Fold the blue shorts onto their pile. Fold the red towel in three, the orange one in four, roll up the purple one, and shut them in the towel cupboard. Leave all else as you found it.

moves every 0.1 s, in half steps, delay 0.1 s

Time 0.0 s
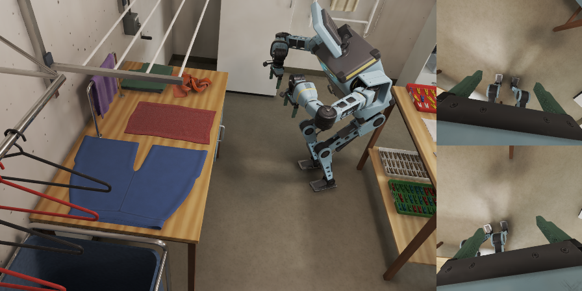C543 R614817741500600500474500597110e630773816 L627811662501600500475500597110e651763588

hold
R500496500 L500496500
R500488500e503498499 L500488500e503502504
R500478500e506492496 L500478500e506500505
R500468500e506484496 L500468500e508490506
R500460500e506476496 L500460500e508480506
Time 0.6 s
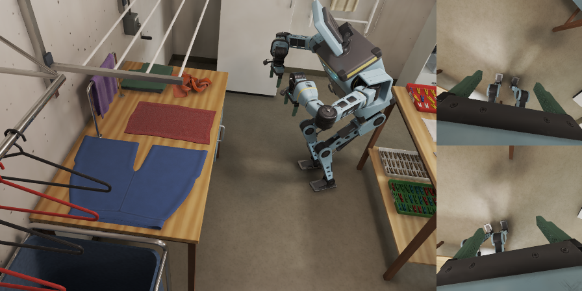C543 R614813741500600500474500597110e631773815 L627807662501600500475500597110e652763589

R500452500e504468495 L500452500499500502500e508472506
R500444500499500502500e503464495 L500444500e506466507
R500454500e504468497 L500454500e506468505
R500460500e504468497 L500462500e506470505
R498460499e502468496 L500462500e506470505
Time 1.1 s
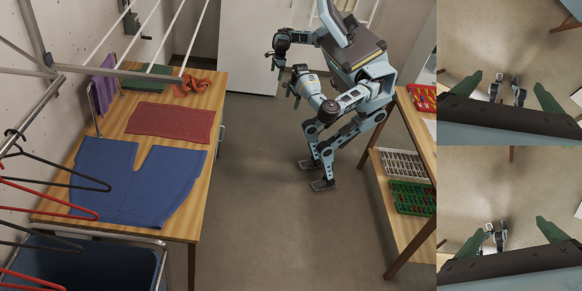C543 R614800741499600499474500597110e632764814 L627794661500600500475500597110e654756590

R498462499e502468496 L500460500e505468504
R500464500e504468497 L500464500e505470503
R500460500e504466497 L500460500e505468504
R500458500e504464497 L498458499e505466504
R500462500e504466497 L500462500e505466503
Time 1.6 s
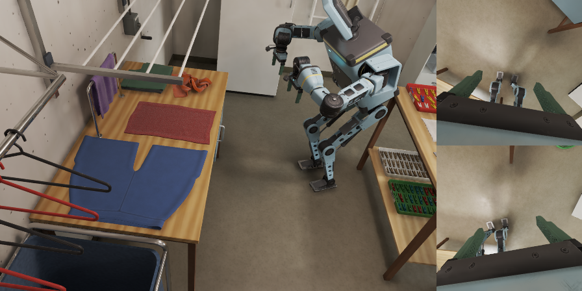C543 R614789741499600499474500597110e633755813 L627783661500600500475500597110e655747592

R500460500e504466497 L500460500e505466503
R500460500e504464497 L500460500e506466505
R500458500e505462498 L500458500e506464505
R500458500e505460498 L500458500e507460503
R500458500e505460498 L500460500e509462504
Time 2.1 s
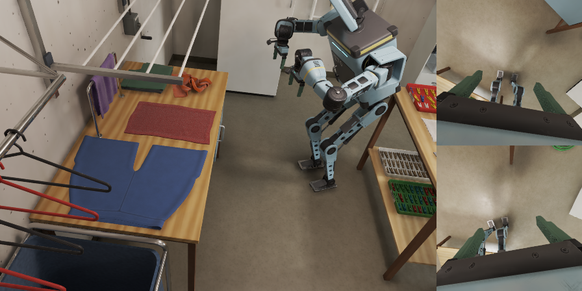C543 R614778741499600499474500597110e634746813 L626772661500600500475500597110e657738593

R500458500e508460497 L500458500e509462504
R500456500e508458497 L500454500e511460505
R500458500e510458498 L500456500e513458506
R500458500e511458496 L500460500e514460507
R500464500e512458497 L500466500e516462508
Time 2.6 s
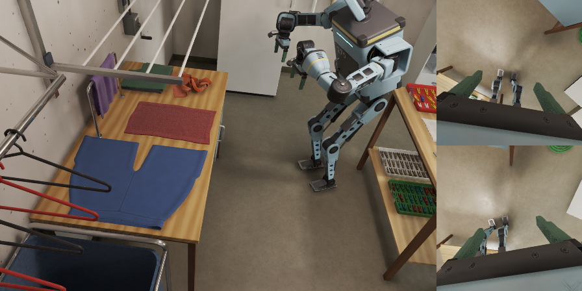C543 R614766741499600499474500597110e636734812 L626760661500600500475500597110e659727594

R502474501e516462499 L502474501e519468507
R502486501e514478498 L502486501e516484508
R502498501501500498500e506496496 L503498499501500498500e508502506
Re500506496 L501504498e503510504
hold
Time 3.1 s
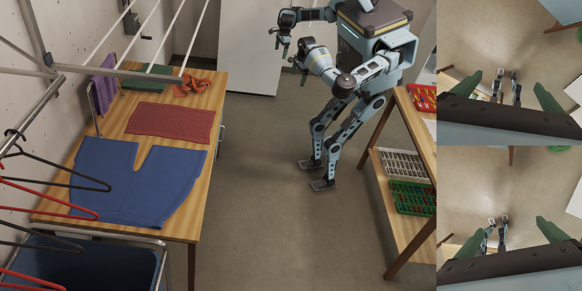C543 R614762741501600500474500597110e639727811 L627756661501600500475500597110e663721596

hold
hold
R483472481496500514500e485476495 L490476480495500515500e504464478
R468448460491500529500e472456489 L478454458491500529500e511430454
R462436453490500535500e470452484 L474444448491500533500e519424449
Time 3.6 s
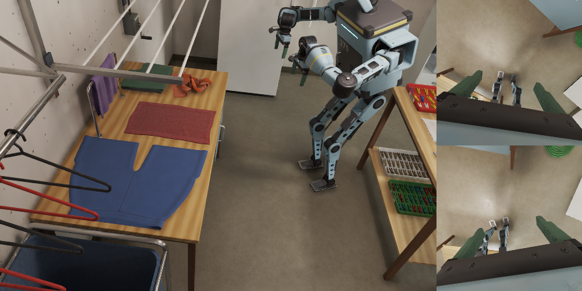C543 R611758738493600498474500597110e638726811 L625753659493600498475500597110e664719594

R462438453491500533500e474468476 L476448449491500533500e525448456
R460436454491502533500 L473444450491500533500e528462460
R461438455491502533500 L475446450491500533500
R461436455490500535500 L476444449491500533500
R462434453490500535500 L476442449490500535500
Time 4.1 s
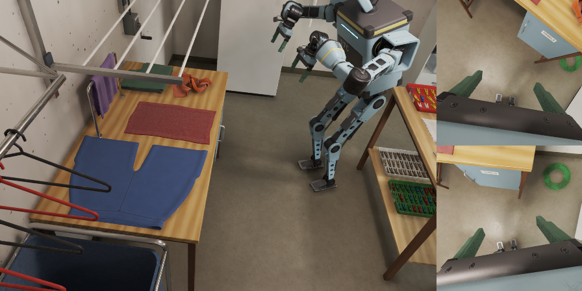C543 R601742726463592490475500597110e630718804 L618739645463592490475500597110e670705583

R462434453491500533500 L477444451490500535500
R461434455491500533500 L477442451491500533500
R461434455490500535500 L475442450491500533500
R466440460491500533500 L477446454490500531500
R481462475495500520500 L488466470493500519500
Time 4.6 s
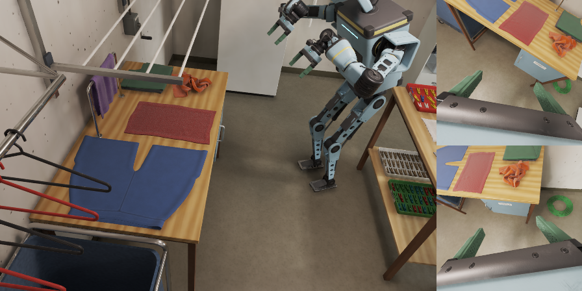C543 R591724713436575483474500597110e624714795 L611724632436575483475500597110e679700574

R494486490 L496488489498500508500
hold
L499500502
hold
hold
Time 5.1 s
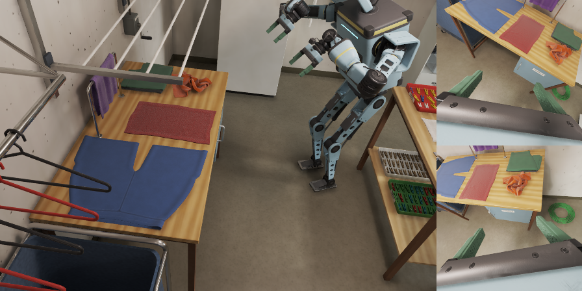C543 R589721711432571482474500597110e623712792 L610721629432571482475500597110e682700572

R513502506503500488500e497488501 L513502500504500486500
R525506512507500475500e496472503 L528506502507500472500
R531504514508500468500e496462503 L533504505508500468500
R531504514509500467500e497460505 L533506505508500468500
R531506514509500467500e498462504 L534506503509500467500
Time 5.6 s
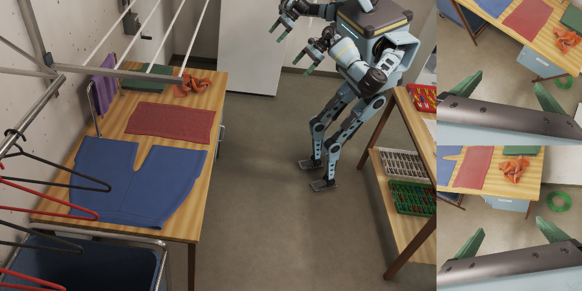C543 R594722714445583485474500597110e622708792 L616722630446583486475500597110e681698572

R531504514508500468500e498464504 L534502503509500467500
R531504514508500468500e500466504 L533504505508500468500e496488503
R531502514509500467500e501468503 L533504505508500468500e499478502
R532500513508500468500e501466503 L534500503510500469500e504470500
R532504513508500468500e501470503 L534504503509500467500e503472499
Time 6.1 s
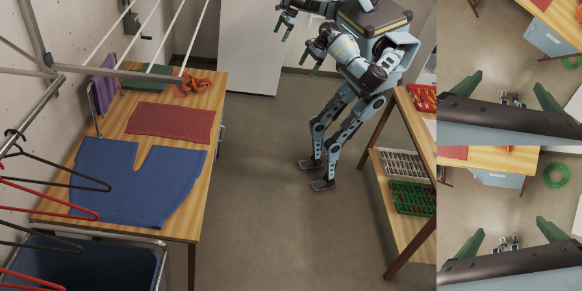C543 R602723717473596493475500597110e622698793 L625723630473596493475500597110e680694573

R531500514508500468500e501472503 L534502503508498468500e502472501
R531500514509500467500e504472502 L533500505508498468500e502474501
R533502515509500467500e504476502 L534500503508500468500e502476501
R532500513508500468500e502476501 L534500503508500468500e504476502
R532500513508500468500e502480501 L536502504509500467500e501480503
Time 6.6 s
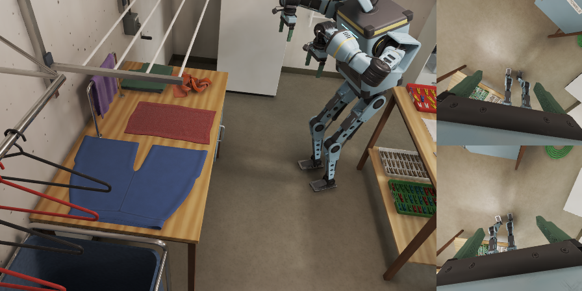C543 R611723721503600501475500597110e623690794 L634723631503600500475501597110e681687573

R530496512507500470500e503480499 L531498504509500471500e501480503
R518498509504500482500e502488501 L519498502506500483500e502488501
hold
L503500499501500498500
R500500500500500500500
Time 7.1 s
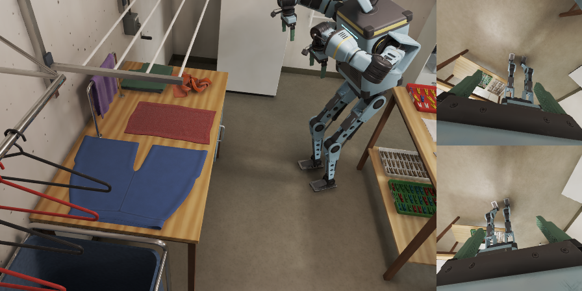C543 R616723724520598505475500597110e623687794 L640723632520598505475500597110e681683573

L498502499
R500510500501500498500e495516497 L497510501e495514502
R498522499e489538495 L499522502499500497500e487540499
R498534499501500498500e483558494 L500534500e482562496
R498540499e483568494 L498540499e481572493
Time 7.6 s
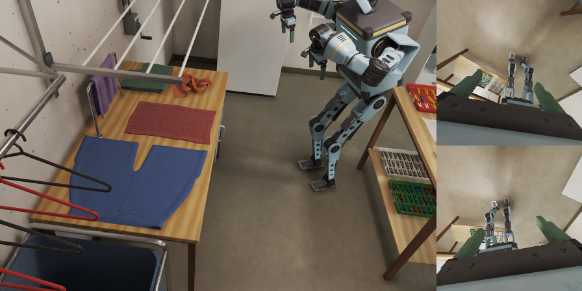C543 R616727723521598505475500597110e622690794 L640727632522598505475500597110e680687573

R499546502e482572496 L500546500e484574492
R502550501500500500500e486572498 L500550500e486574493
R502550501e486570496 L500550500e486572496
R500538500e489556495 L500538500500500500500e488558497
R500536500e491550496 L500536500e490552498
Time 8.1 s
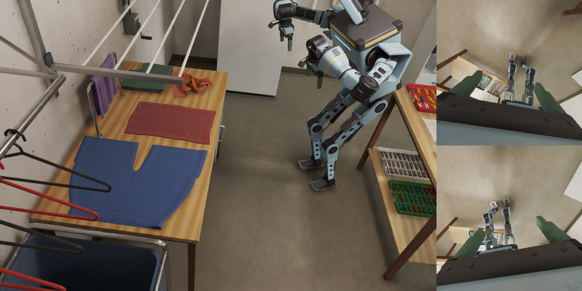C543 R616740723521598505475500597110e618710793 L640740631521598505475500597110e676707572

R500536500e491548496 L502536501e492550498
R500534500e493544497 L502534501e492546498
R500534500e492542498 L500534500e492546498
R499538502e492546498 L500536500e492550498
R499544502e494550499 L500542500e492556498
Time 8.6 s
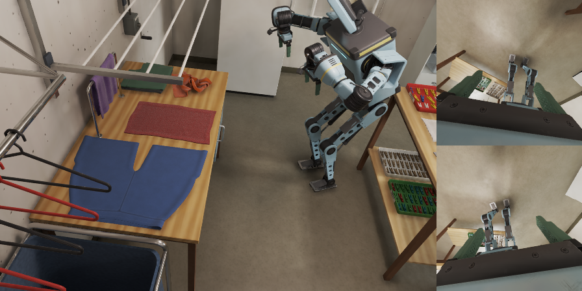C543 R616750723521598505475500597110e616722792 L640749631521598505475500597110e673721571

R500542500e494546499 L500542500e492554498
R500540500499500502500e494544499 L500542500e494552499
R500540500e494542499 L500542500e494550499
R500542500e494542499 L500542500e495548497
R500546500e494544499 L500544500e495546497
